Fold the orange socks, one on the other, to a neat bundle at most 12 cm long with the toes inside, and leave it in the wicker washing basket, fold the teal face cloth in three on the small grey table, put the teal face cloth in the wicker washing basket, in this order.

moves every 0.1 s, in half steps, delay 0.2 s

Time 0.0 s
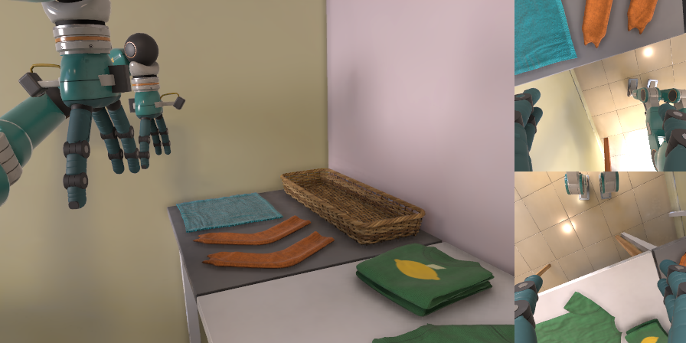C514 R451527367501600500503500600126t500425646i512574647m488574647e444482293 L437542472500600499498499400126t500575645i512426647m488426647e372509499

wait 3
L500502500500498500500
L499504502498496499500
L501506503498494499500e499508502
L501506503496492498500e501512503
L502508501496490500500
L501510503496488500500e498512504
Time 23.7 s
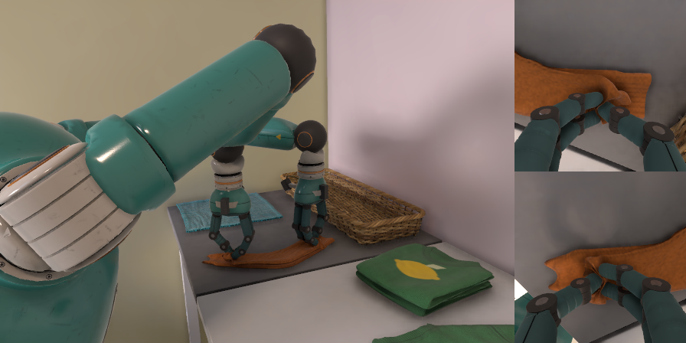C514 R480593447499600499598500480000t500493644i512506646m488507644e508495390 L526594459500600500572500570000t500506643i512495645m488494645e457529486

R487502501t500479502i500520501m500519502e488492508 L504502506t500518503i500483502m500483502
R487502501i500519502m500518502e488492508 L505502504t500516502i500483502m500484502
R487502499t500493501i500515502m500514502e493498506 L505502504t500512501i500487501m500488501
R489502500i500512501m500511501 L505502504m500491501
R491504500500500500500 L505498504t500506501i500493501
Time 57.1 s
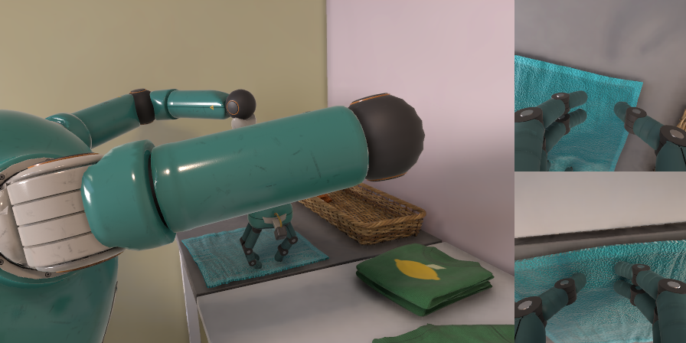C514 R500592437492596526404499472030t500476646i512524647m488523647e532517357 L491575487505600507584492554030t500524645i512478646m488477646e420516514

R459478503477502492500i500499500e473472560 L450530471493530506500
R458484501483502494500e478478545 L448530470492530507500
R468490499490502498500 L459522475493524506500
R478496499494502499500 L473516483497516503500
L488508492
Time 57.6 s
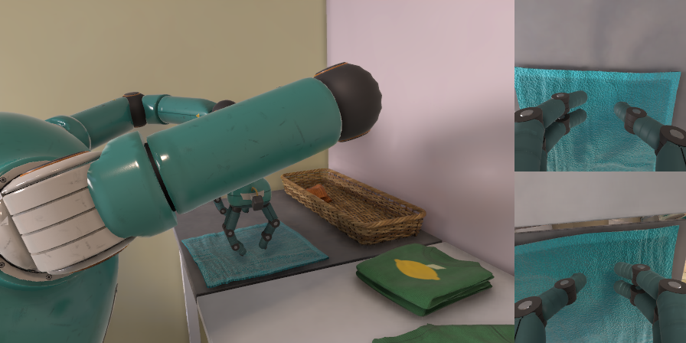C514 R491584438500600502404500472030t500476646i512523647m488523647e525509372 L480582480502600502594498534030t500524645i512478646m488477646e415519516

R497500501 L496504498499502502500
hold
L500500500
hold
hold
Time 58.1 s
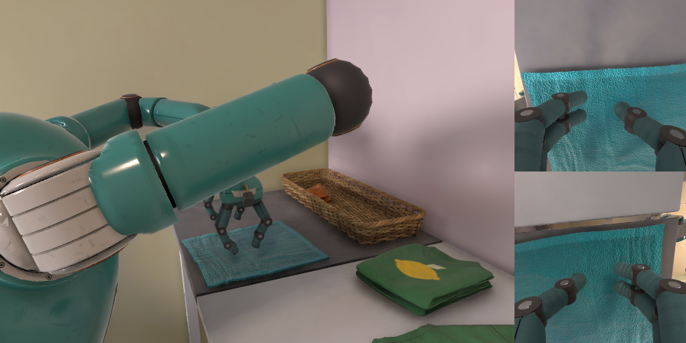C514 R488584438500600500404500473030t500476646i512523647m488523647e524508375 L476584478500600500596500527030t500524645i512478646m488477646e413520517

hold
R501500498500498500500 L495500496500498500500
R499498497500496500500 L492500490500494500500
R497498497500492500500 L486500483500492500500
R497498497500490500500 L481500478500490500500
R499498497500490500500 L480500480500490500500
R499498497500492500500 L484500482500492500500
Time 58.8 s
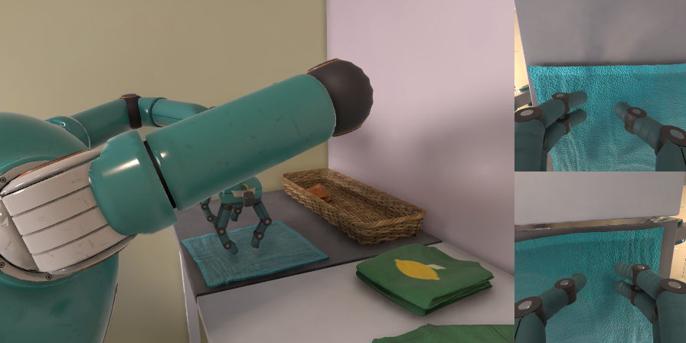C514 R488583437500600500405500469030t500476646i512523647m488523647e524508374 L474584475500600500595500531030t500524645i512478646m488477646e412519517

L490500489
R500500500500498500500 L497500497500498500500
hold
hold
R500504500 L500502500
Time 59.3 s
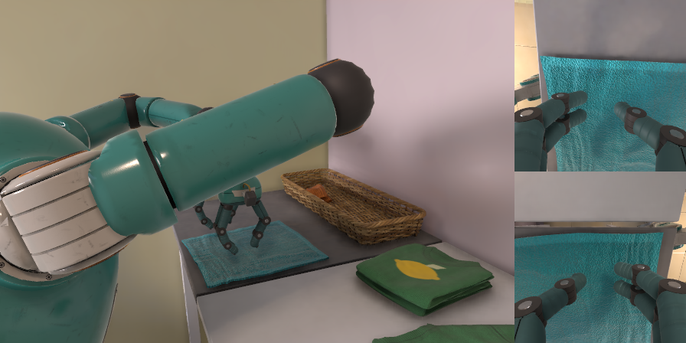C514 R488583437500600500407500464030t500476646i512523647m488523647e524508374 L471584472500600500593500536030t500524645i512478646m488477646e412519517

R500512500 L500510500
R499524502 L502522501
R499538502 L502538501
R499546502 L502546501
R499540502 L502540501
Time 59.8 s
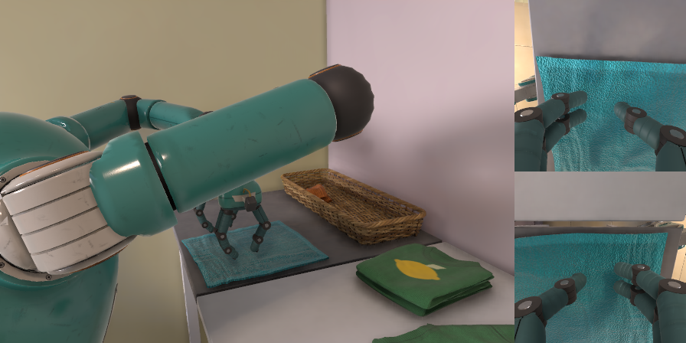C514 R487587437500600500407500464030t500476646i512523647m488523647e524510375 L471587472500600500593500536030t500524645i512478646m488477646e412520517

R499528502 L502528501
R500516500 L500516500
hold
Rm500501500 Li500499500
Lt500500501
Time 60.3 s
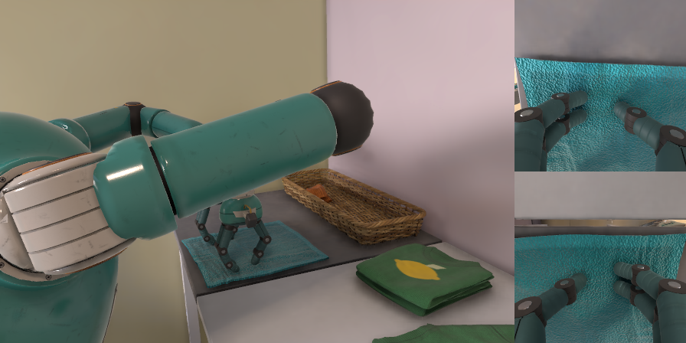C514 R487594438500600500407500464030t500476646i512523646m488522647e525515376 L471595472500600500593500536030t500524645i512478646m488477646e413525517

hold
Rm500501500 Lm500499501
R500504500 L502504501i500499501
hold
L500506500i500499501
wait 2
Rt500504500i500496500m500497500 Lt500495500i500504500m500504500
Rt500505500i500495500m500496500 Li500505500m500505500
R500506500t500505500 L500504500t500494500m500505500
R500506500500500500500t500505500i500495500m500496500 Lt500494500i500505500m500505500
Rt500505500i500495500m500496500 Lt500494500i500505500m500505500
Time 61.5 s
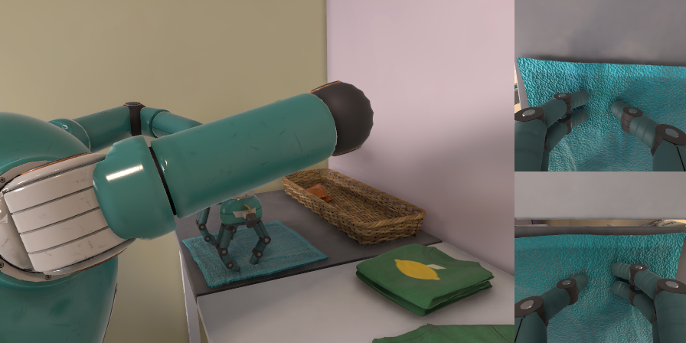C514 R487594438500600500407500464026t500478646i512521646m488521646e525515376 L471595472500600500593500536025t500521646i512479647m488479647e413525517

R501504498t500505500m500496500 L499506502t500494500i500505500m500505500
Rt500505500i500496500m500496500 Lt500494500i500505500m500505500
Rt500505500i500496500m500496500 Lt500494500i500505500m500505500
R500506500t500505500i500496500m500496500 L500506500500500500500t500494500i500505500m500505500
Rt500505500i500496500m500496500 Lt500494500i500505500m500505500
